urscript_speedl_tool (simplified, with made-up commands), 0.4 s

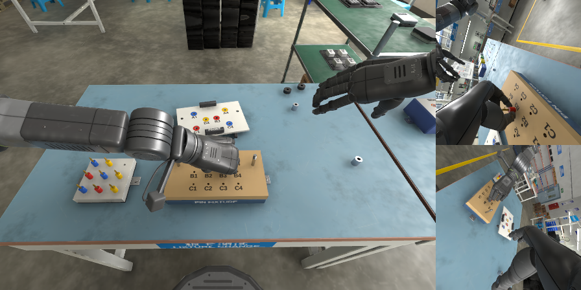R 270 277 308, 7 91 41, -99 0 16, 96, tips 15 -12 123, 21 106 124, 4 106 125, -13 107 122, -28 104 102. L 12 416 253, 10 91 40, -99 4 16, 1, tips 15 -36 124, 16 -58 125, 7 -45 63, -11 -43 56, -22 -41 51. Base. Head 0 44. Camera 1280, 0 79 62, 100 0 0

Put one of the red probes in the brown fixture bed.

right: speedl(in_tool([-0.001, 0.000, 0.001, 0.00, 0.00, 0.00]), a=5)
right: rq_move(0)
right: set_thumb([0.000, 0.000, 0.000])
right: set_index([0.000, 0.000, 0.000])
right: set_middle([0.000, 0.000, 0.000])
right: set_ring([0.000, 0.000, 0.000])
right: set_little([0.000, 0.000, 0.000])
left: speedl(in_tool([-0.011, -0.001, -0.027, 0.00, 0.00, 0.00]), a=5)
left: rq_move(241)
left: set_thumb([-0.002, 0.010, 0.001])
left: set_index([-0.001, -0.011, 0.001])
left: set_middle([0.000, 0.000, 0.000])
left: set_ring([0.000, 0.000, 0.000])
left: set_little([0.000, 0.000, 0.000])
set_base([0.000, 0.000, 0.000])
set_head([0.00, 0.00])
